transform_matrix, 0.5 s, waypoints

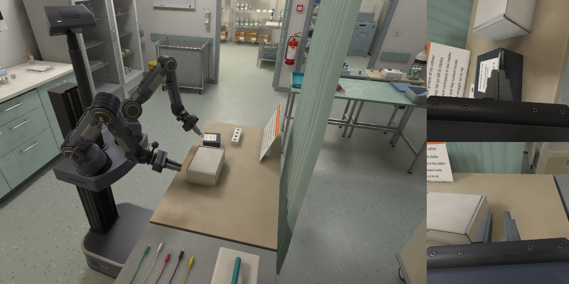R 480 -36 987, 88 31 -37, 33 -94 0, 18. L 410 401 916, 82 -30 -49, -55 -17 -82, 0. Base. Camera 946 -900 1771, -27 79 -55, 94 34 3
right matrix: 0.351 0.333 0.875 0.480 0.126 -0.943 0.308 -0.036 0.928 0.002 -0.373 0.987; gripper: 0.018
left matrix: -0.165 -0.549 0.819 0.410 -0.938 -0.169 -0.302 0.401 0.304 -0.819 -0.487 0.916; gripper: 0.000
base: 0.000 0.000 0.000

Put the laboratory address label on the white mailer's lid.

right matrix: 0.351 0.333 0.875 0.479 0.126 -0.943 0.308 -0.036 0.928 0.002 -0.373 0.987
left matrix: -0.164 -0.553 0.817 0.406 -0.938 -0.170 -0.303 0.402 0.306 -0.816 -0.490 0.951
